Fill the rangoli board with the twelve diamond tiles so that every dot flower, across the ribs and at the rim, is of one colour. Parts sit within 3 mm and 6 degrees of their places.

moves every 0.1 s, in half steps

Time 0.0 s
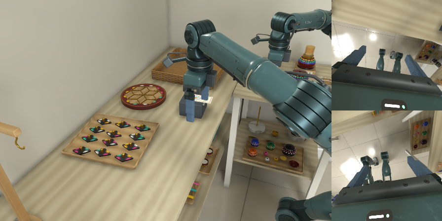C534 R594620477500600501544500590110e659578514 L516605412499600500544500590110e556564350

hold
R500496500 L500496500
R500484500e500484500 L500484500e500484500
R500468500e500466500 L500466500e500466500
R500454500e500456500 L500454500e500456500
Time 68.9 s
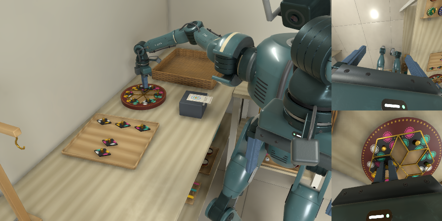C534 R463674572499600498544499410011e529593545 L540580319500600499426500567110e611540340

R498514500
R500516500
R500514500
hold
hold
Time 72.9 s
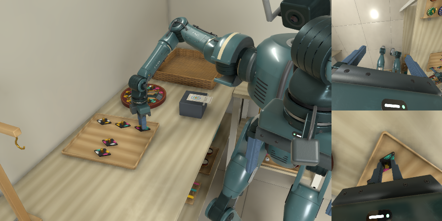C534 R466679491499600499543499410025e512586538 L540580319500600499426500567110e611540340

hold
R500500500500500500476
hold
hold
hold
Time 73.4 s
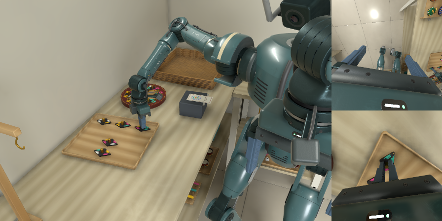C534 R466679491499600499543499410011e512586538 L540580319500600499426500567110e611540340

hold
hold
R500486502
R502470508500502500500
R504458534500506500500e539494518
R506454564500510500500e561492527
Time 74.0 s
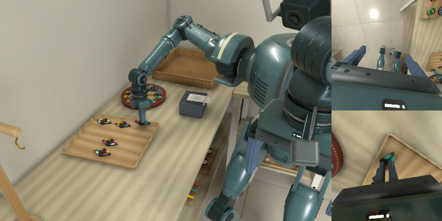C534 R466672496499600499541499409011e517585541 L540580319500600499426500567110e611540340

R509458594500516500500
R511468612500520500500
R513480622500520500500
R514488624500520500500e558492512
R514494624500522500500e549504509
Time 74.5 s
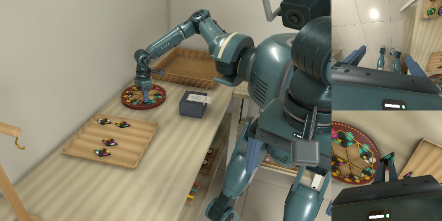C534 R469666528499600498523498403011e535581546 L540580319500600500426500567110e611540339

R513498622502522500500e534510507
R511504610502518500500
R509510594500516500500
R506514564500512500500
R504518534
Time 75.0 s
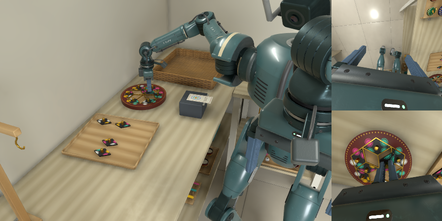C534 R471669552499600498508498400011e541584547 L540580320500600499426500567110e611540339

R501518514502502500500
R501518504
R500516500
R500514500
R500510500
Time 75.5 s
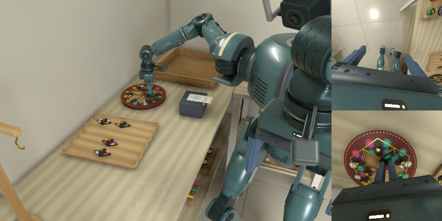C534 R471673553499600499508499400011e539585547 L540580319500600499426500567110e611540339

R500508498
R500506498
hold
R500502500
hold
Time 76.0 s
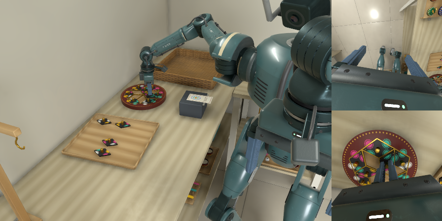C534 R471674553499600499508499400011e539586547 L540580319500600499426500567110e611540339

hold
hold
R498504500
R498512500
R500514500
R500514502500502500500
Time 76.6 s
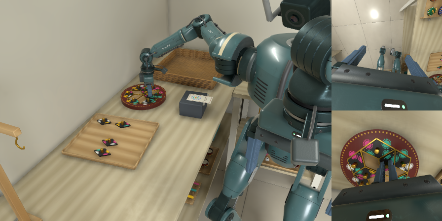C534 R471677553499600499507499400011e538587547 L540580319500600499426500567110e611540339

Re504512501
R500502500
hold
hold
R500502500500500500513
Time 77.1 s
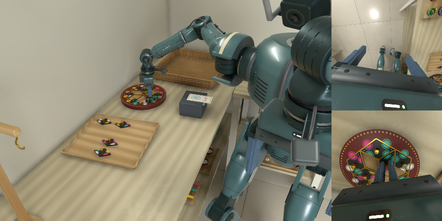C534 R471677553499600499507499400011e538588547 L540580319500600499426500567110e611539339

hold
R500500500
hold
R500490500
R500476498
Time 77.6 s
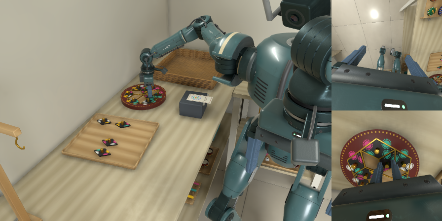C534 R471676553499600499507499400024e539588547 L540580319500600499426500567110e611540339

R491464479
R474460446
R458466415
R450480396e457496491
R445490385e442504487
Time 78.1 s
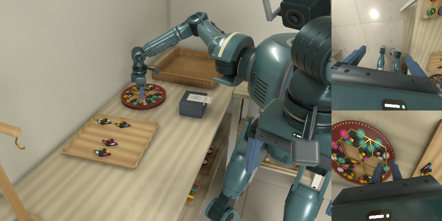C534 R462667533499600499507499400024e533584546 L540580319500600499426500567110e611540339

R444496379e430506481
R444500379e425512476
R445502381e419516469
R445502381498500502500e420518463
R445502381e418520455
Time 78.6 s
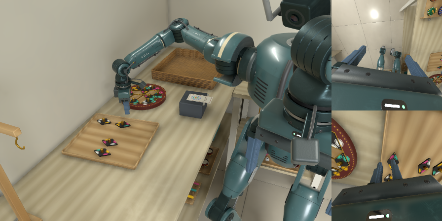C534 R447667500499600499507499400024e512587538 L540580319500600499426500567110e611540339

R447504383e416522445
R445502381e418522436
R450506388
R455510401
R468516431
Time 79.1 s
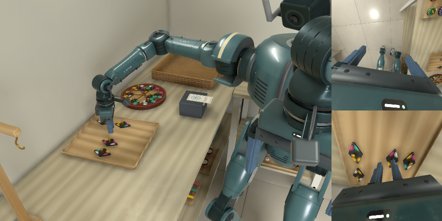C534 R434669471499600499507499400024e490593521 L540580319500600499426500567110e611540340

R484520467
R496518491
R500510500
hold
hold
hold
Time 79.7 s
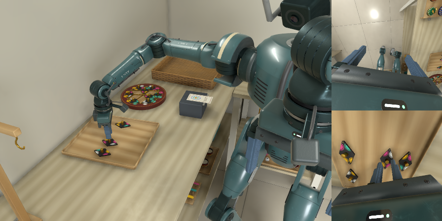C534 R433672468499600498507499400024e487595517 L540580319500600499426500567110e611540340

R498510500
R496522501
R498530500
R498528500
R500520500
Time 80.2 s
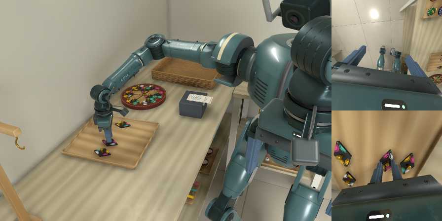C534 R432677468499600498507498400024e486596516 L540580319500600499426500567110e611540340

R500512498
R500506500
hold
hold
R500500500500500500476
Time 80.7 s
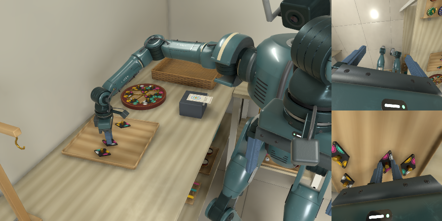C534 R432679468499600498507498400024e486596515 L540580319500600499426500567110e611540340

hold
hold
hold
hold
hold
R500486500
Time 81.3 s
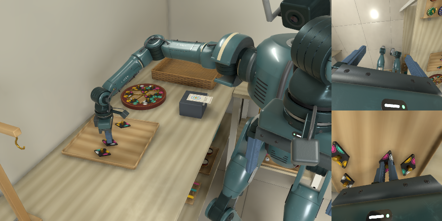C534 R432679468499600498507498400011e486596515 L540580319500600499426500567110e611540340

R501472506
R507460533500502500500
R514456560500504500500
R518458590500508500500
R522470608500508498500
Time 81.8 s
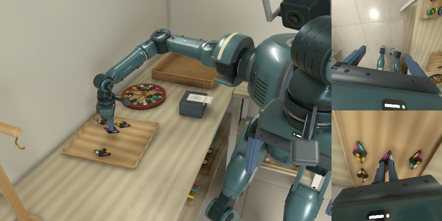C534 R435669481498600498504499400011e493592525 L540580319500600499426500567110e611540340

R526480615500508498500e560484556
R526486615500510500500e562488549
R526494617500510500500e556488541
R527498621502508500500e555488535
R527498619502508500500e552490529
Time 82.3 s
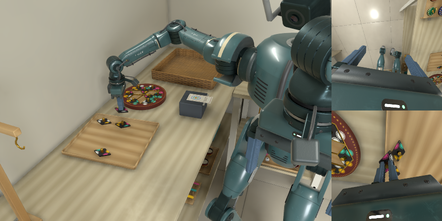C534 R441666513499600498495498400011e510588537 L540580319500600499426500567110e611540339

R527498619502510500500e544490523
R525498619500510500500e537496518
R527498619500510500500e532498515
R526500617500510500500e523502511
R526502617502508500500e518510508
